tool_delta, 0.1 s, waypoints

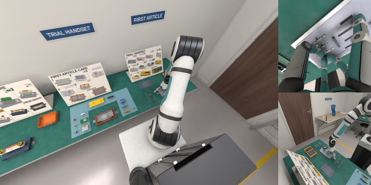R 260 799 574, 5 100 0, 43 -2 -90, 12, tips 0 -13 132, 102 -33 138, 9 11 133, -9 11 133, -104 -33 137. Base. Camera 816, 0 82 57, 100 0 0

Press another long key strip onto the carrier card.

R502508499499500501501t500499500i510497492m499500499r501500499l492497493 B500500500
